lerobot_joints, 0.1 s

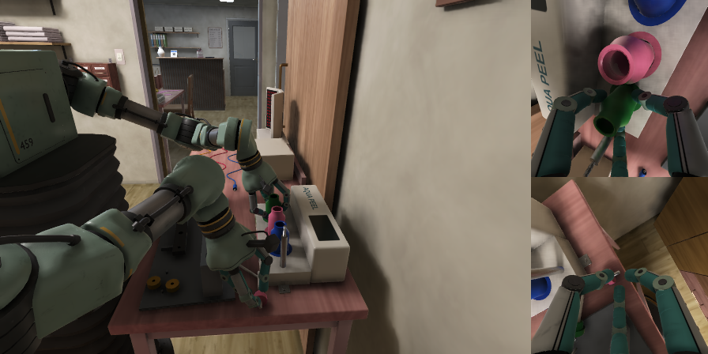R joints 71 42 -84 110 -160 102 8, 545 -216 61, 38 -8 -92, -81 -50 -29, 19, tips 0 -18 147, 15 9 146, -15 9 147. L joints 61 14 -62 87 79 -121 141, 610 67 69, 39 6 -92, -67 -67 -33, 43, tips 0 28 146, 24 -15 146, -27 -15 146. Torso joints 362. Base. Camera 528 -599 475, 8 91 -42, 100 -8 2
{"right_j1.pos": 71.3, "right_j2.pos": 42.4, "right_j3.pos": -84.1, "right_j4.pos": 110.2, "right_j5.pos": -159.8, "right_j6.pos": 101.6, "right_j7.pos": 8.1, "right_grip.pos": 14, "right_thumb_x.pos": 0.0, "right_thumb_y.pos": -17.8, "right_thumb_z.pos": 146.8, "right_index_x.pos": 15.3, "right_index_y.pos": 8.7, "right_index_z.pos": 146.4, "right_middle_x.pos": -15.4, "right_middle_y.pos": 8.7, "right_middle_z.pos": 146.9, "left_j1.pos": 61.3, "left_j2.pos": 14.1, "left_j3.pos": -62.3, "left_j4.pos": 87.4, "left_j5.pos": 79.1, "left_j6.pos": -120.8, "left_j7.pos": 141.3, "left_grip.pos": 30, "left_thumb_x.pos": 0.0, "left_thumb_y.pos": 28.1, "left_thumb_z.pos": 146.2, "left_index_x.pos": 24.4, "left_index_y.pos": -14.9, "left_index_z.pos": 146.0, "left_middle_x.pos": -27.2, "left_middle_y.pos": -15.5, "left_middle_z.pos": 146.5, "t1.pos": 362.3, "forward.pos": 0.0, "left.pos": 0.0, "turn_left.pos": 0.0}

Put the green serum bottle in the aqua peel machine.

{"right_j1.pos": 72.2, "right_j2.pos": 40.9, "right_j3.pos": -85.7, "right_j4.pos": 104.3, "right_j5.pos": -153.5, "right_j6.pos": 98.7, "right_j7.pos": 6.3, "right_grip.pos": 14, "right_thumb_x.pos": 0.0, "right_thumb_y.pos": -18.0, "right_thumb_z.pos": 146.9, "right_index_x.pos": 15.5, "right_index_y.pos": 8.6, "right_index_z.pos": 146.8, "right_middle_x.pos": -15.8, "right_middle_y.pos": 8.8, "right_middle_z.pos": 147.0, "left_j1.pos": 61.6, "left_j2.pos": 14.2, "left_j3.pos": -62.2, "left_j4.pos": 87.7, "left_j5.pos": 79.8, "left_j6.pos": -121.3, "left_j7.pos": 141.8, "left_grip.pos": 33, "left_thumb_x.pos": 0.0, "left_thumb_y.pos": 31.1, "left_thumb_z.pos": 146.1, "left_index_x.pos": 26.9, "left_index_y.pos": -16.4, "left_index_z.pos": 146.0, "left_middle_x.pos": -29.7, "left_middle_y.pos": -17.0, "left_middle_z.pos": 146.4, "t1.pos": 362.2, "forward.pos": 0.0, "left.pos": 0.0, "turn_left.pos": 0.0}
